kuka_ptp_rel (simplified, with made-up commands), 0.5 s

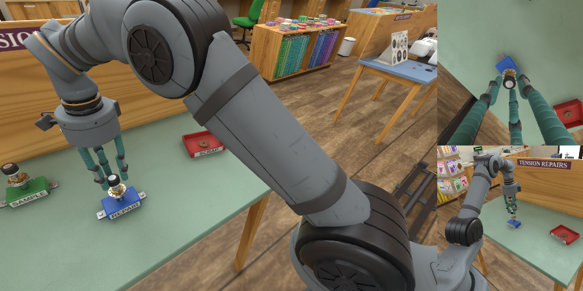R joints -31 7 48 64 -23 80 84, 620 273 982, 0 0 -100, 99 13 0, 39. Torso joints 789. Base. Camera 200 292 1400, 58 -49 -65, -59 -80 7

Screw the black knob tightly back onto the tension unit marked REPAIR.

PTP_REL {A1 7.29, A2 -9.86, A3 -0.20, A4 0.46, A5 -0.01, A6 -0.46, A7 -56.71}
